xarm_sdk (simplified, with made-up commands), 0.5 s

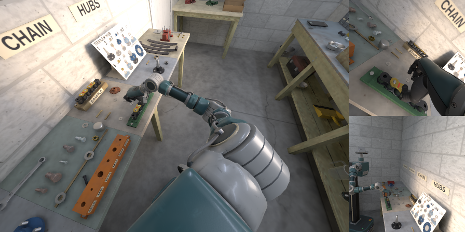R 590 -183 96, 16 12 -98, 78 59 20, 20, tips 17 22 106, 17 71 108, 7 43 74, -10 40 66, -21 39 60. Base. Camera 105 -53 637, 40 -37 -84, -68 -73 0
arm.set_servo_cartesian([589.7, -183.3, 96.0, 168.2, 0.1, 126.8])
arm.set_gripper_position(178)
arm.move_thumb(16.8, 22.1, 106.3)
arm.move_index(16.9, 71.3, 107.6)
arm.move_middle(6.5, 43.1, 74.3)
arm.move_ring(-9.9, 40.3, 66.1)
arm.move_little(-21.4, 38.6, 59.7)
base.move(0.0, 0.0, 0.0)

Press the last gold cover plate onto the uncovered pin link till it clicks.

arm.set_servo_cartesian([594.7, -176.0, 105.4, 155.0, 22.7, 131.4])
arm.set_gripper_position(181)
arm.move_thumb(16.8, 21.7, 106.3)
arm.move_index(17.0, 71.4, 107.5)
arm.move_middle(6.6, 43.3, 74.0)
arm.move_ring(-9.9, 40.0, 65.7)
arm.move_little(-21.2, 38.6, 59.9)
base.move(-0.2, 0.0, 0.0)
